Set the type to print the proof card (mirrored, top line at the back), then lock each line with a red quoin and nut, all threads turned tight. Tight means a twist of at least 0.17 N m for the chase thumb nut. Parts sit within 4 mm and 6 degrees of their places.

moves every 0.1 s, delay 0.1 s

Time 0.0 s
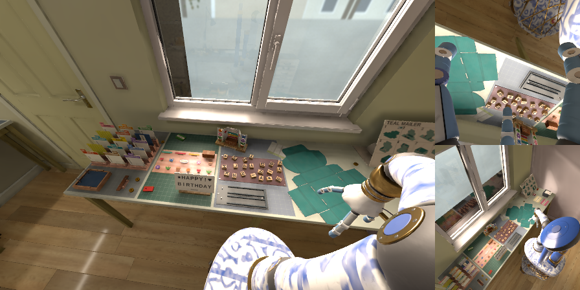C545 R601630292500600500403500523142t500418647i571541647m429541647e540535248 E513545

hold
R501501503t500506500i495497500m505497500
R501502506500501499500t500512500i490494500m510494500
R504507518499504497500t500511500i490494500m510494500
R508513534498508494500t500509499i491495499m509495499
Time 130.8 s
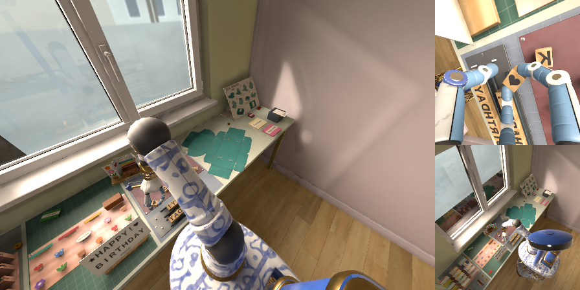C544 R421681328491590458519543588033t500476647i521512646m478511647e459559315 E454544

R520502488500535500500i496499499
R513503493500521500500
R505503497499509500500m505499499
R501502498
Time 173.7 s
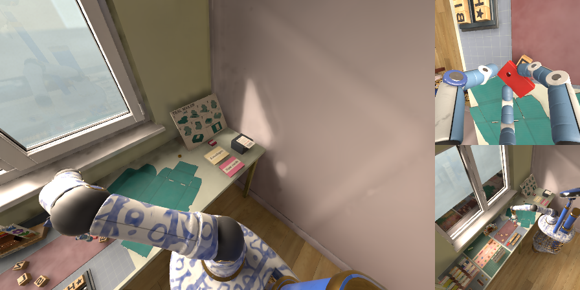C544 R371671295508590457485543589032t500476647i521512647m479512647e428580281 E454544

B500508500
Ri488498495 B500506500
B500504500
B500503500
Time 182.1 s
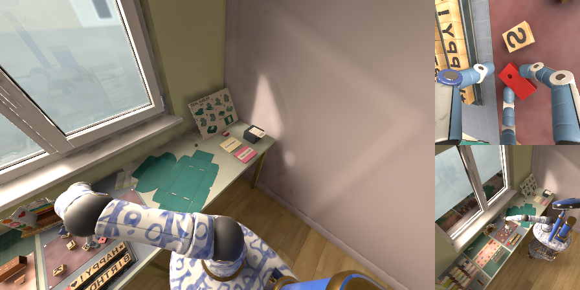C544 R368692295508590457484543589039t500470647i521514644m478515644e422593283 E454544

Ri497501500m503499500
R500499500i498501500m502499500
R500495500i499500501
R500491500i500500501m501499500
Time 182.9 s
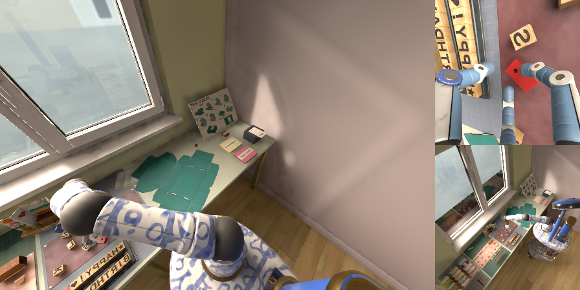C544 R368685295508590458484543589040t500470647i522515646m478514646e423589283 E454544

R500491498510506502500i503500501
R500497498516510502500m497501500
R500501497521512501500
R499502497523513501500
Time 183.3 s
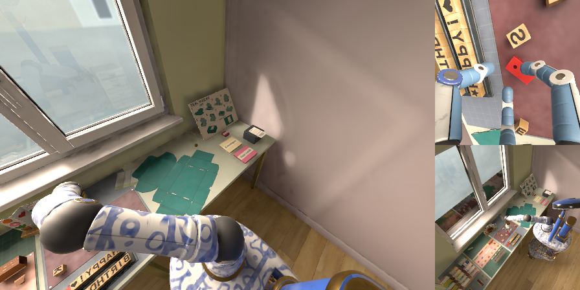C544 R368682294502596474493526596043t500470647i525515647m475514647e426582274 E454544

R499502497520512501500
R499503498515509500500
R499506499508505499500
R500509500504502499500
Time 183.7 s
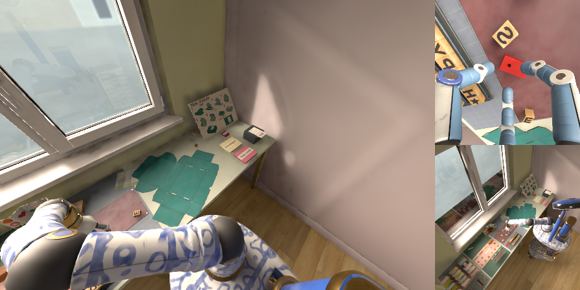C544 R367683294500600499509501600043t500470647i525515647m474515646e429581258 E454544

R500510500
R500509500
R500506500
hold
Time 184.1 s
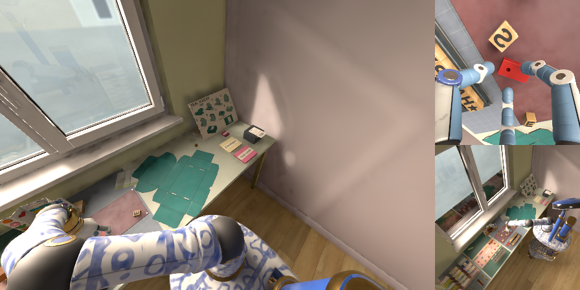C544 R367687294501600501510499600043t500470647i525515647m474515646e428584257 E454544

hold
hold
R500501502
R499503503
R499505503
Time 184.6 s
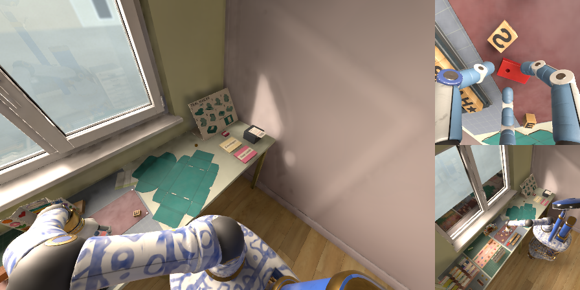C544 R367688295501600501510499600043t500470647i525515647m474515646e428584257 E454544

R499507502
R500507501
R500507500
R500506500
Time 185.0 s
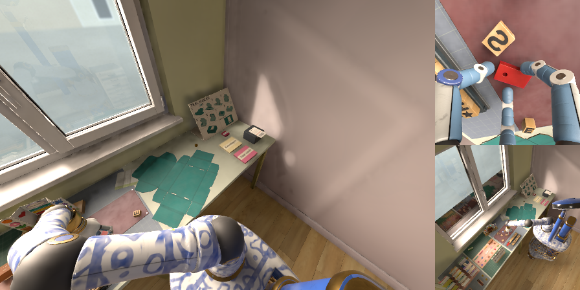C544 R367691295501600501510499600043t500470647i525515647m474515646e427586258 E454544

R500505500t500503500i497498500m502499500
Rt500508500i495497500m507496500
Rm509495500
Rt500505500i495497500m504498500
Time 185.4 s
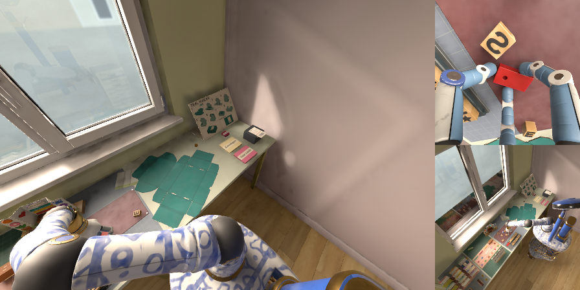C544 R367693295500600501510499600036t500475647i523513647m478513647e426587258 E454544

Rt500502499i496497499m503498499
Rt500507496i490494495m509495495
Rt500512495i484491492m515491492
Rt500513494i483491491m517490491
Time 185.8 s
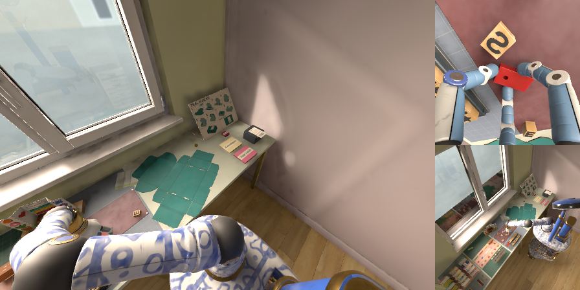C544 R367693295501600501510499600031t500478646i521511646m479512646e426587258 E454544

Rt500511495i484493493m516491492
hold
Rt500510496m517491492
hold
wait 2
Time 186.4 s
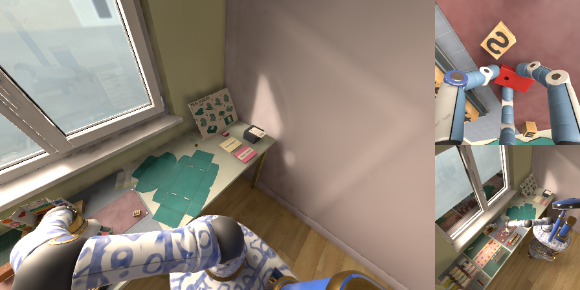C544 R367693295501600501510499600029t500479645i520510646m479512646e426587258 E454544

Ri484495494
hold
R500499500
R500496500e501499497
R500491501e502497497
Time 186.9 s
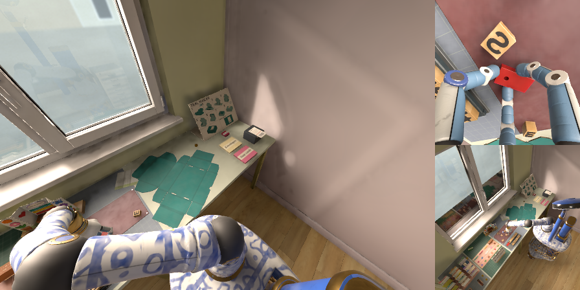C544 R367692295501600501510499600029t500479645i520511646m479512646e426587258 E454544

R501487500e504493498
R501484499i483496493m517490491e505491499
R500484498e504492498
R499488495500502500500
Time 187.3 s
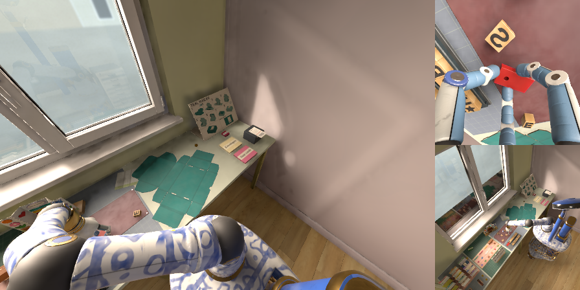C544 R367687295500600501510499600029t500479645i519511646m479512646e427584257 E454544

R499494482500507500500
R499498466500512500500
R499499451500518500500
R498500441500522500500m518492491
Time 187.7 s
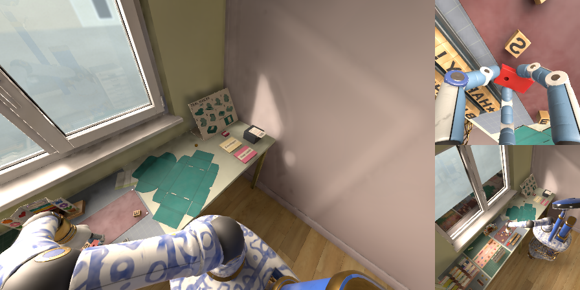C544 R366685285500600501523499597029t500479645i519512646m478511646e430583252 E454544

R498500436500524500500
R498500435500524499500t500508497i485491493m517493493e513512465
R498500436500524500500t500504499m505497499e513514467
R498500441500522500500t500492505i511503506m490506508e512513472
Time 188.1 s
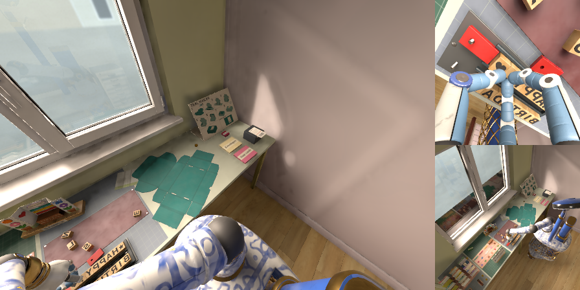C544 R365684257501600501555499583002t500489641i506505640m494503639e435586237 E454544

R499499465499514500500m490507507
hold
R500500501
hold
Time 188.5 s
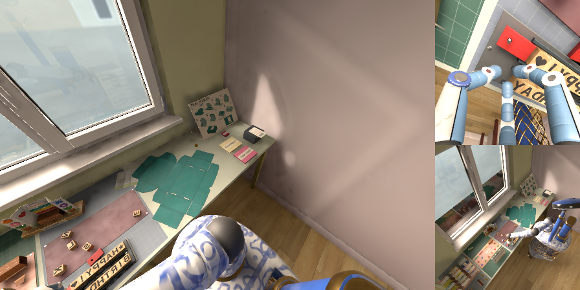C544 R364685244501600500568499573021t500481646i516509646m484509646e438590229 E454544

Rt500499500i501501500m498501500
R500499501t500493500i506503500m494504500
R500498501t500488500i511506500m489506500
R501497503499496501500t500484500i514508500m486508500
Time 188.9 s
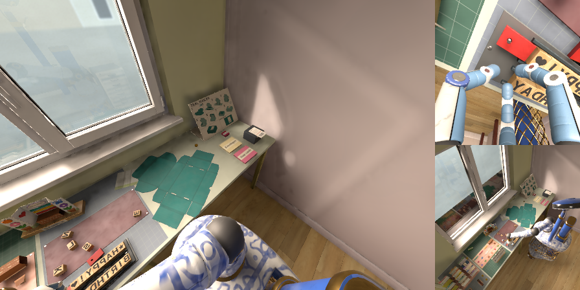C544 R364684244501600500568500573029t500477647i519511646m481511646e438589229 E454544

R502497506497490503500t500483500i516509500m484509500
R503497513493480505500t500486500i513507500m487508500
R504498520490471506500t500492500i508505500
R505498526486464506500
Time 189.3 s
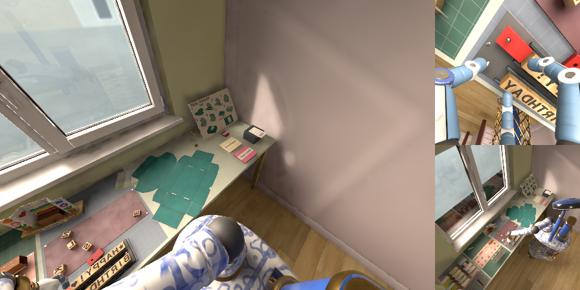C544 R365683248496600493551508586068t500457647i536520646m464521646e438584233 E454544

R505497529483459505500e483486549
R505496531482457502500
R505497532482456499500
R504497534482457497500
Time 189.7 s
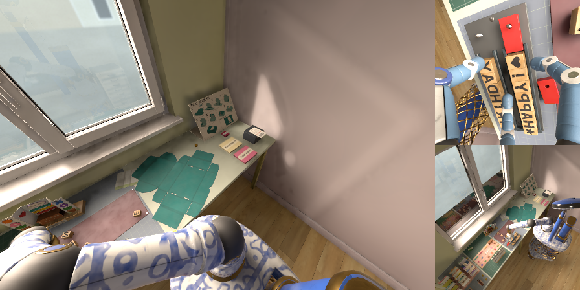C544 R368682260503595468493532594072t500456647i538522646m462522646e432578252 E454544

R503498534483458494500
R502499530487463493500
R501501525490470493500
R502504517493480494500
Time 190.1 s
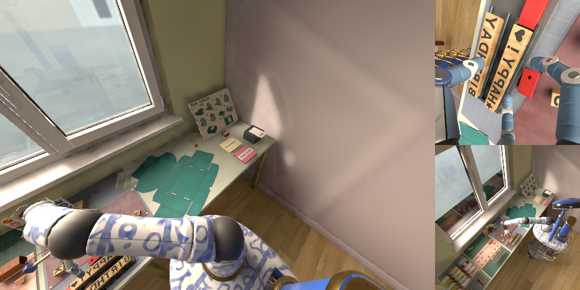C544 R370681273533585458448553567073t500456647i538522646m462522646e422593273 E454544

R502508509497490496500
R501509502499496498500
R500508500
R500507500
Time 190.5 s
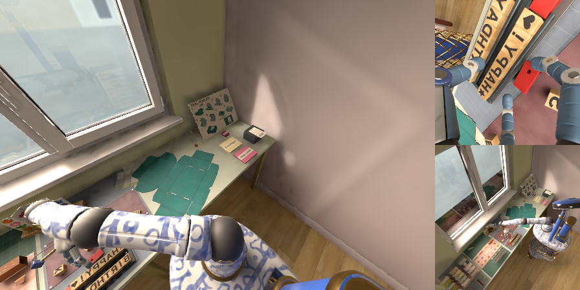C544 R371684276543581459442559556073t500456647i538522646m462522646e418606280 E454544

hold
R500501500
hold
hold
R501501500
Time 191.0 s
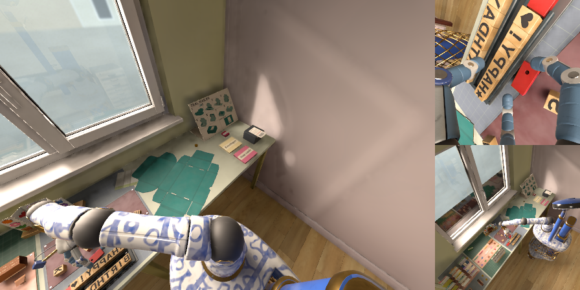C544 R371686276543581459442559556073t500456647i538522646m462522646e418608280 E454544

R500503500500501500500
R500505500
R500506500500501500500
R500507499
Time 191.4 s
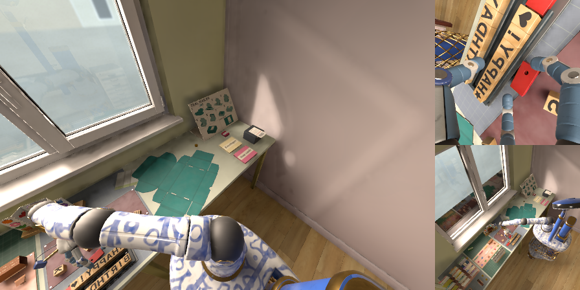C544 R371687276542581459442559556073t500456647i538522646m462522646e418609281 E454544

R500507500
R500506500
R500505500
R500503500
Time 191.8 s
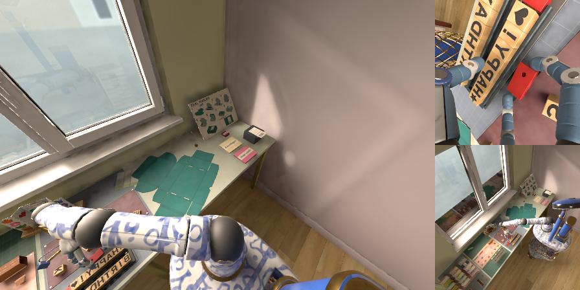C544 R371690276542581459443559557073t500456647i538522646m462522646e418611281 E454544

hold
R500500500t500503500i498499500m502499500
Rt500505500i496497500m504497500
R500501500t500505500
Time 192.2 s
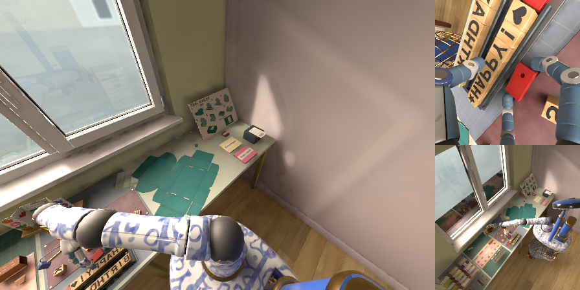C544 R371691276542581459443559557071t500457647i538522646m462522646e418611281 E454544

Rt500504500i496498500m504498500
Ri497498500
Rt500506498i492496498m508496498
Rt500511497i486492496m514492496
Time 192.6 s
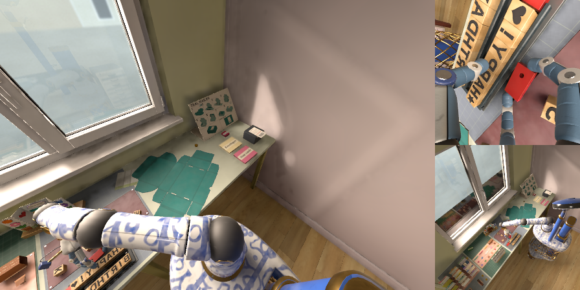C544 R371691276542581459443559557062t500462647i534519647m465520646e418612281 E454544

Rt500512497i484491495m516491495
Rt500495502i499501501m501502501
Ri499503501
Ri499504501
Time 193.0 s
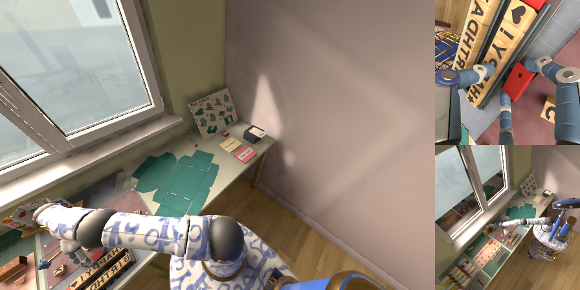C544 R371691276542581459443559557056t500468646i534517646m466516646e418612281 E454544

Rm503503500
hold
R500499500i497501500m504501500
R500497500
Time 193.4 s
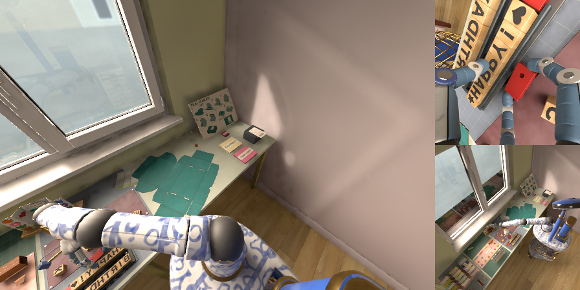C544 R371691276542581459443559557062t500462647i534520647m466520647e418612281 E454544

R501494501
R501492504i496499499m504499499
R502493511
R503495518i496498499m505498499
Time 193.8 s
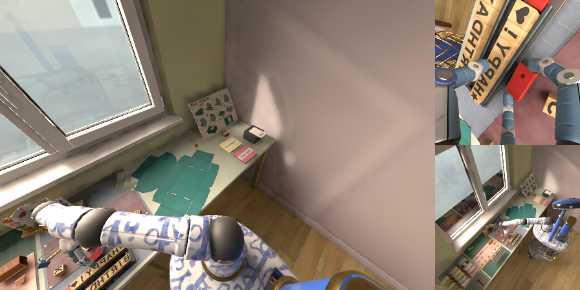C544 R371689277542581459442559557062t500462647i534521647m466521647e418610281 E454544

R504497524i495498499
R504499527i495498499m505498499
R504500528i495498499m505498499
R504499526m506498499
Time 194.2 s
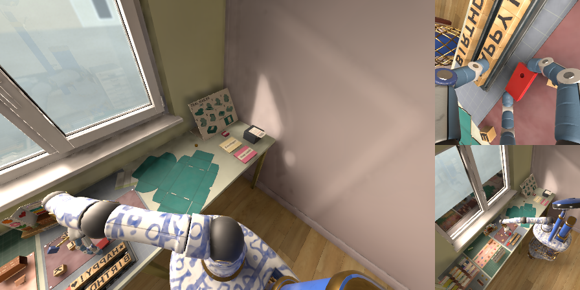C544 R373688288542581459443559557061t500462647i534520647m466520647e419610286 E454544

R503499520i494498499m506498499
R502500513i494498499m506498499
R501500507
Ri493498499
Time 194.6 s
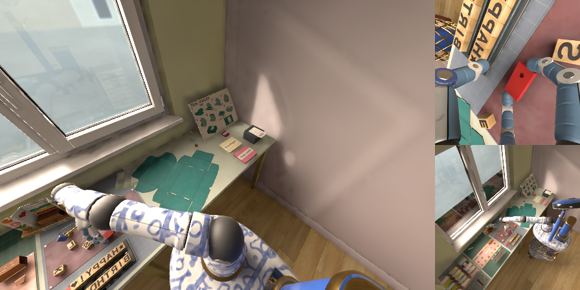C544 R374688296542581459443559557061t500462647i534519647m467519647e419612291 E454544

hold
Rm507498498
hold
R501500501e500500496
R502501502i493498498
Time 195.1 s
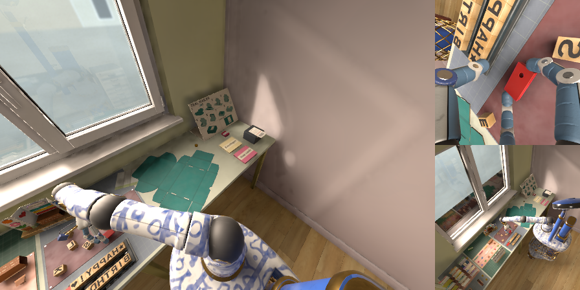C544 R374688296542581459443559557060t500462647i533519647m467518647e419612292 E454544

R503502503i492498498m507499498
R504503504
R504504504m508499499
R502505502
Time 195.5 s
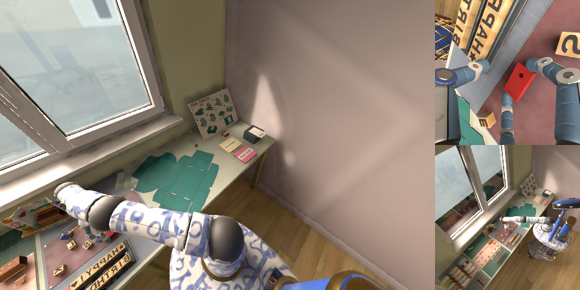C544 R375689297542581459442559557060t500462647i533518647m466518646e419611291 E454544

R501505501
R500503501t500497500i495501499m506500499
R500501500t500496500i497502499m504502499
Ri497503499
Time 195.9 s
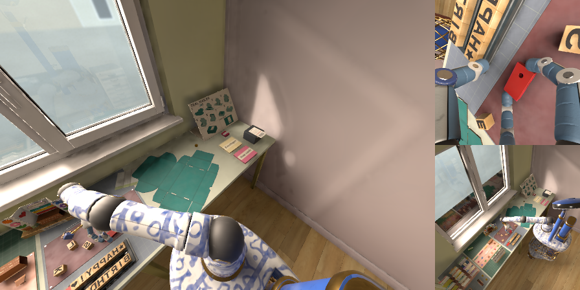C544 R376691298542581459442559557060t500462647i533518646m466518647e419612291 E454544

Ri498503499m503503499
Ri498503500
Ri499503500m502503499
hold
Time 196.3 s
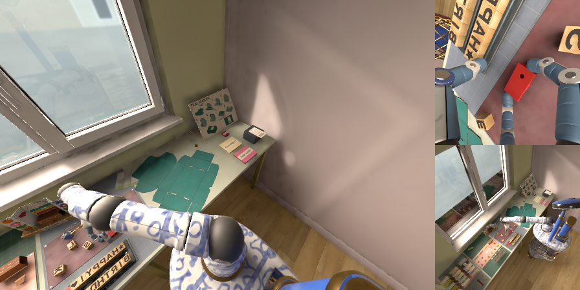C544 R376691297542581459442559557064t500459647i534519646m466520646e419612291 E454544

Ri500503501m502503500
R500499501i500504501m501503501
R500497501i501504501
R500493500
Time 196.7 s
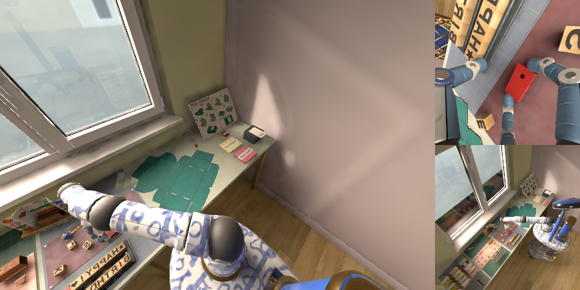C544 R376691298542581459442559557065t500459647i534520646m466521646e419612291 E454544

R500487500m500501500
R501484500500502501500t500503500i498498500m500498500
R501487499502506502500t500509500i494493500m499498500
R500491498504513503500t500506500i497495500m500497500
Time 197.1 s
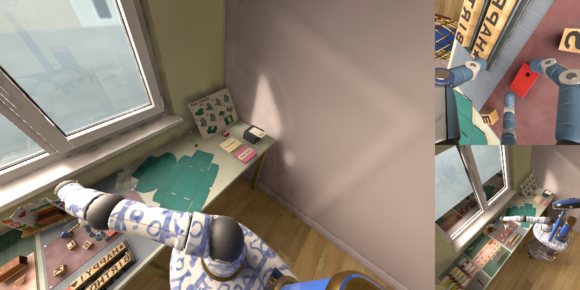C544 R376686298541581458443559557067t500459647i535523647m466523647e420608291 E454544

R499496497509526506500t500505499i495495499m507494499
R499500497514539508500t500503500i498498500m501498500e514446472
R499501497518547506500t500505500i496497500m504497500
R498502498520550504500i496498500m504498500e517462456
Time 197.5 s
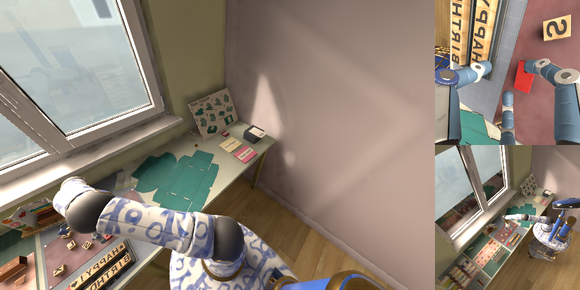C544 R374684297518589458465546582053t500467647i530517646m469518646e423590283 E454544

R497503499522551500500
R496503500521551496500i498499500m504498500
R495503501518545493500t500503499i497498499m502498499
R496503501515537493500t500500499i499500500m502498500
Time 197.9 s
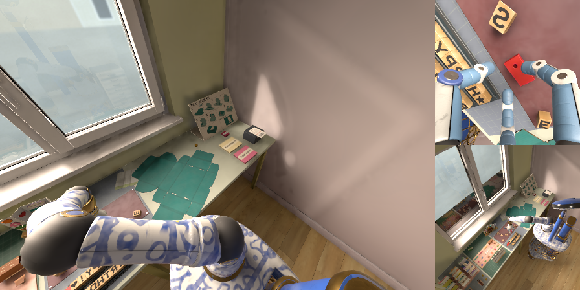C544 R372685297495599484535517592045t500471647i526515646m472516646e429579264 E454544

R497504501510524494500t500499500e497518476
R499504501505512497500e497514487
R500504501
hold
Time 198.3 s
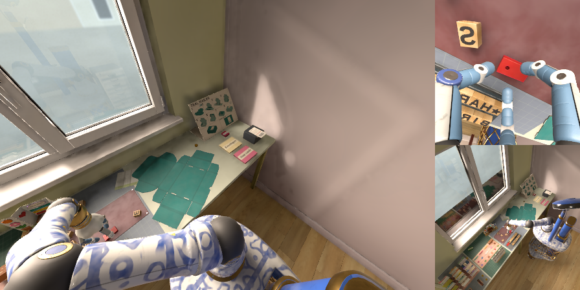C544 R371687298500600500569501573043t500471646i525515646m474515646e428585253 E454544

R500501500
R500501500
hold
hold
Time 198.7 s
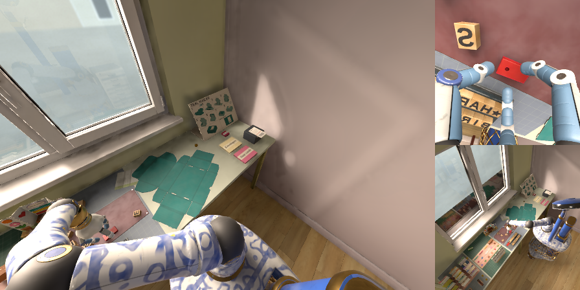C544 R371687298499600500569500573043t500470647i525515646m474515646e428585253 E454544

R500501501500501499500
R500503502500502499500
R499506502500502500500
R499507501
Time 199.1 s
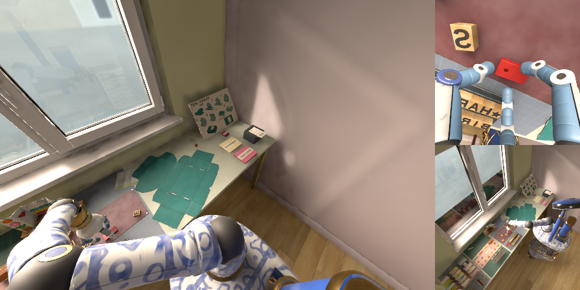C544 R371688299500600500570500571043t500470647i525515646m474515646e427586253 E454544

R500508500
R500508500t500503500i498498500m502499500
R500506500t500508500i493496500m507496500
R500504500t500501500i499499500m501500500
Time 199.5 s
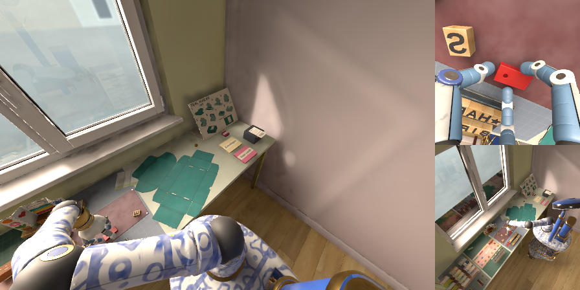C544 R371692299500600500570500571041t500472647i524514646m475514646e426588254 E454544

Rt500505498i493496497m507496497
Rt500509496i488493494m512493494
Rt500513495i484491493m516491493
hold
